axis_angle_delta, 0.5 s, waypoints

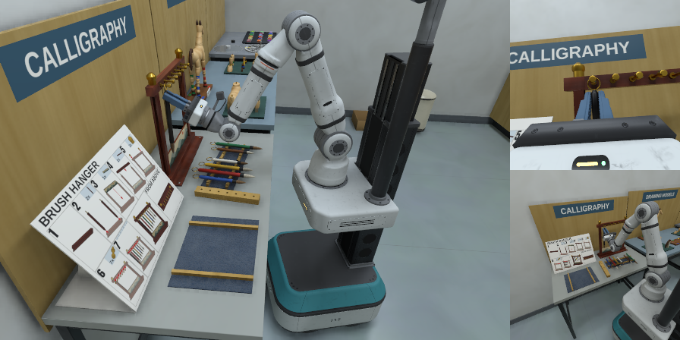R 621 -46 308, 85 -20 48, -23 -97 0, 13. Base. Camera 507 957 687, -14 -82 -56, -99 16 2

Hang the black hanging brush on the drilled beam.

position: 0.0 0.0 -0.2; rotation: 0.32 0.95 0.03 0.4; gripper: 2.6
base: 0.0 0.0 0.0
